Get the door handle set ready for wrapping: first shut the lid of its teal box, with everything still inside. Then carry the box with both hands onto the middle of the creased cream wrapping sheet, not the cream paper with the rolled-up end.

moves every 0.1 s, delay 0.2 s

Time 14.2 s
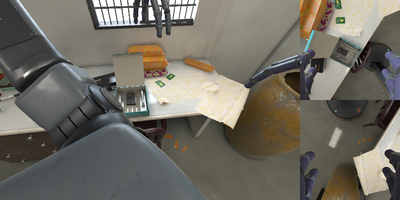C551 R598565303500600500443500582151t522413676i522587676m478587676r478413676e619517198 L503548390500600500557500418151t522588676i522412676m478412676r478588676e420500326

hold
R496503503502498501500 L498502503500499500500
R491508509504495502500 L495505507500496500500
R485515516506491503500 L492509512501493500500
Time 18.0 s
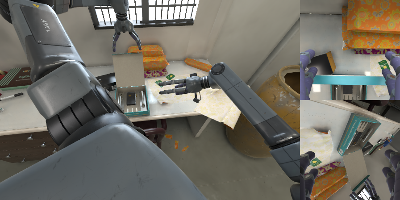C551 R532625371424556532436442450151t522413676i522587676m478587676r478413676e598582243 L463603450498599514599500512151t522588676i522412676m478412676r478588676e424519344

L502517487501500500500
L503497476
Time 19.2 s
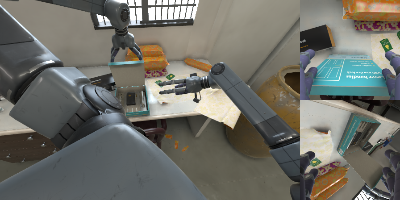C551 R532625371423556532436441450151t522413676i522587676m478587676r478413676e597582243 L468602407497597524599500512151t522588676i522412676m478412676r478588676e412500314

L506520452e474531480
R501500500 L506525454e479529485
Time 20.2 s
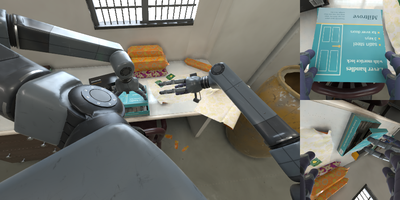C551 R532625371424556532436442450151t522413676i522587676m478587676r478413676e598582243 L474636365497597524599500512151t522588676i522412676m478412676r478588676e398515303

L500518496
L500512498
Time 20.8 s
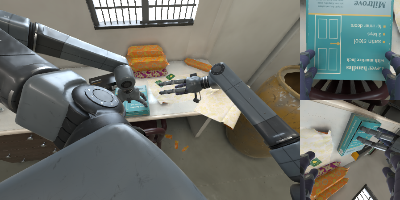C551 R532625371424556532436442450151t522413676i522587676m478587676r478413676e598582243 L474648363497597524599500512151t522588676i522412676m478412676r478588676e401516313

Lm500502501
Lr500498501
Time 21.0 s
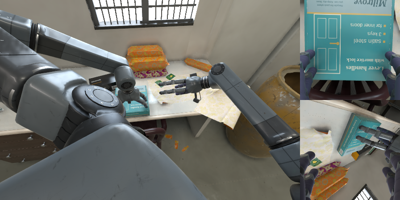C551 R532625371424556532436442450151t522413676i522587676m478587676r478413676e598582243 L474648363497597524599500512151t522588676i522412676m478411675r478589675e401516314

Lm500503501
R495501500 L498496502
R488502499e500499500 L495486505500500499500
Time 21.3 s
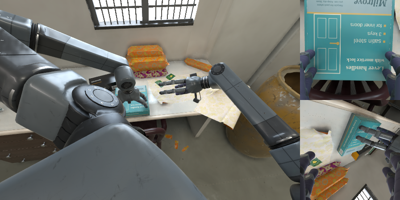C551 R532625371424556532436442450151t522413676i522587676m478587676r478413676e598582243 L474648363497597524599500512151t522588676i522412676m478411675r478589675e401516314

R480503497e499500501 L490479511501501497500
R473504496e497502502 L485479515501501495500m500499500r500501500
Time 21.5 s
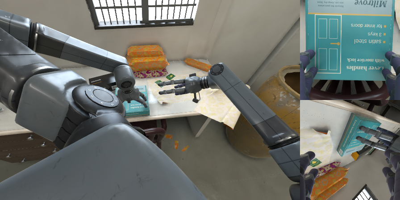C551 R530625371424556532436441450151t522413676i522587676m478587676r478413676e597582243 L473647363497597524599500512151t522588676i522412676m478413676r478587676e401516313

R466506495e495505502 L483485517501502493500r500501500
R464507496e494505503 L483493518501502492500
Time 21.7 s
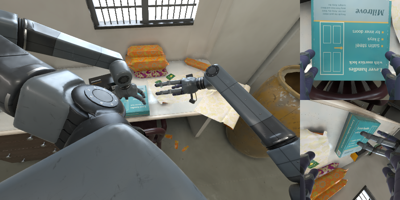C551 R525626370423556531436441450151t522413676i522587676m478587676r478413676e597582243 L471642366500597524599497511151t522588676i522412676m478413676r478587676e400513308

R463508496e494503504 L483498519501502492500
R463508496e493502505 L483498518501502493500
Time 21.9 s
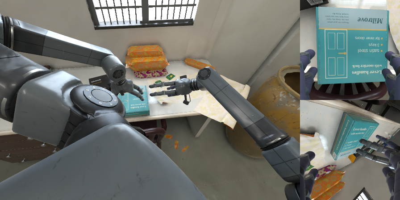C551 R518627369424556531436441450151t522413676i522587676m478587676r478413676e596583244 L467639370506597525599491509151t522588676i522412676m478412676r478588676e398512301

R465506496e492502505 L483498517501501493500
R470506496e493502504 L484499517501501493500
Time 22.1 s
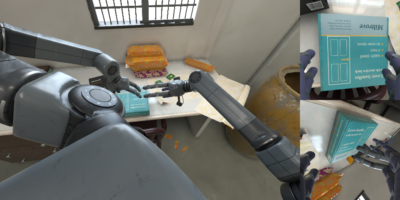C551 R509629368424556531436441450151t522413676i522587676m478587676r478413676e595584244 L464639374512596525599486508151t522588676i522412676m478412676r478588676e396513296

R476504496 L485499516501502494500
R483503498 L488499513501502495500
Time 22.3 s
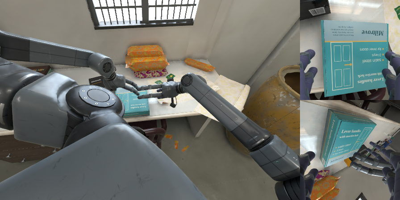C551 R502631368424556532436442450151t522413676i522587676m478587676r478413676e593584246 L460639378517595526598480507151t522588676i522412676m478412676r478588676e394516293

R492502499 L492500508501501497500
L497500503
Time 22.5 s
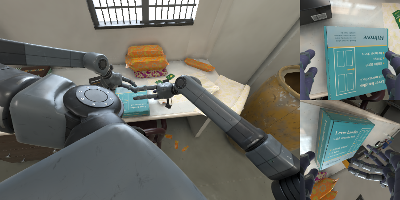C551 R497631367424556532436442450151t522413676i522587676m478587676r478413676e591585247 L457638381522594526597476505151t522588676i522412676m478412676r478588676e392520290

R500500499
hold
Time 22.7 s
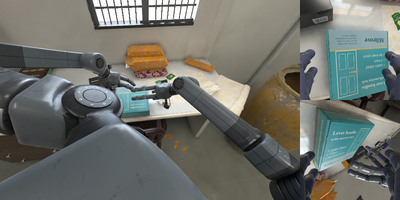C551 R495632367424556532436442450151t522413676i522587676m478587676r478413676e591585247 L456639383524593526596474505151t522588676i522412676m478412676r478588676e391523288

hold
R499505500 L500505500
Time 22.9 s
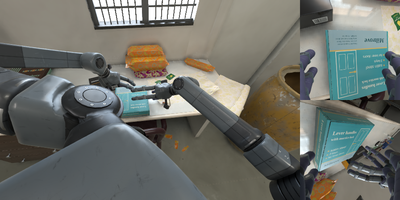C551 R495632367424556532436442450151t522413676i522587676m478587676r478413676e590585247 L456638383524593526596474505151t522588676i522412676m478412676r478588676e391523288

R498515500 L501514500
R497523500 L503523500
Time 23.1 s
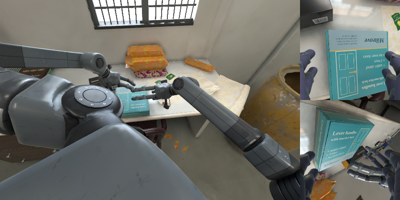C551 R495632367424556532436442450151t522413676i522587676m478587676r478413676e591585247 L456639383524593526596474505151t522588676i522412676m478412676r478588676e391523288

R496528500e492510500 L504528501500499499500e500509518
R493524500 L507524501e501509518
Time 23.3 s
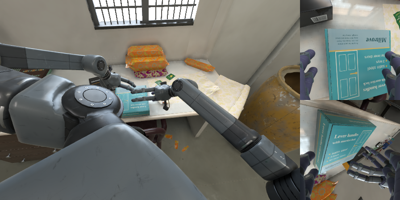C551 R495637367424556532436442450151t522413676i522587676m478587676r478413676e590587247 L456643383524593526597474504151t522588676i522412676m478412676r478588676e391523291

R489516499 L512516501e503504519
R486508498 L514508500e504501517
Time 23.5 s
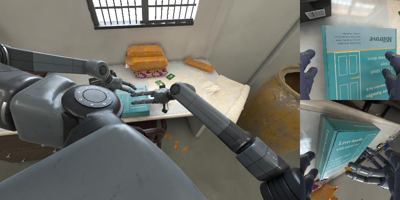C551 R493643367423556531436441450151t522413676i522587676m478587676r478413676e588589247 L457649383524593526596473505151t522588676i522412676m478412676r478588676e391526294

R487503499 L514502500e504499513
R489500500 L512500499e503499509
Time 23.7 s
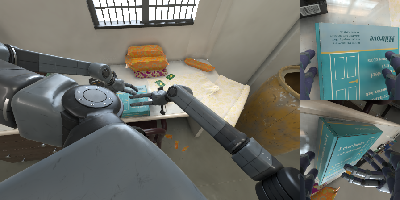C551 R491646366423556532436441450151t522413676i522587676m478587676r478413676e586591248 L460652383525593526596473505151t522588676i522412676m478412676r478588676e392527299

R490499500 L511499499
R491499500 L509499499i500506502m500506502
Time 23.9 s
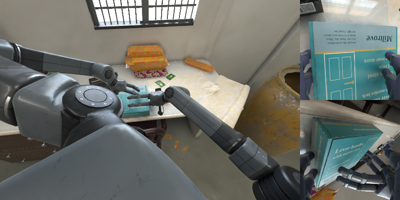C551 R488646367424556532436442450151t522411676i522587676m478587676r478411675e584591249 L463653384524593527596474505151t522588676i522409675m478409675r478588676e392526302

Rt500504502r500504502 L507499499i500509504m500509504
R494500499r500505502 Li500511505m500512505
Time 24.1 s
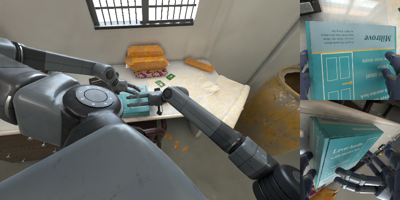C551 R487646367425557533435442451151t522409674i522587676m478587676r478409674e584590249 L464653384524593527596474505151t522588676i522405673m478405673r478588676e393526303

R494500499t499506503r500506503 Li500513505m500514505
Rt499507503r500507503 Li500515506m500515506
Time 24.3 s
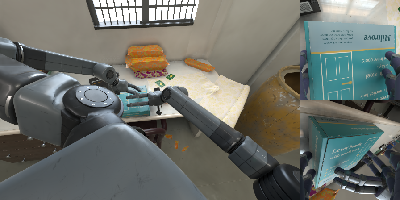C551 R487646367425558533434443451151t523408674i522587676m478587676r478408674e584590249 L464653384524593527596474505151t522588676i522405673m478404672r478588676e393526303

R494498499t499508503r500508503 L506497499i500516506m500516506
R494494499t499509503r500509503 L506493499i500517506m500517506
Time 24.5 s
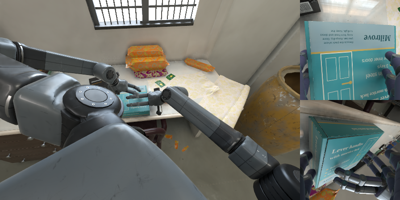C551 R487646367426558533434443451151t522408675i522587676m478587676r478408674e584590249 L464653384524593527596474505151t522588676i522405673m478405673r478588676e393526303

R494488499 L506487499i500517506m500517506
R494481499t499511503r500511504 L506481499i500517506m500517506
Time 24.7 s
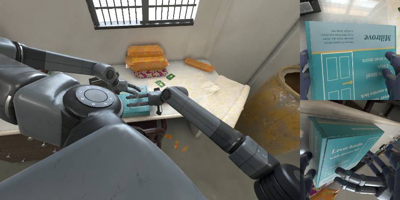C551 R487646367426558533434443452151t522408675i522587676m478587676r478408674e585589249 L464653383524593527596474505151t522588676i522407674m478407673r478588676e393526303

R493475498r500512505 L505477498i500517505m500517506
R493473497t499513504r500513505 L504475498i500517505m500517506
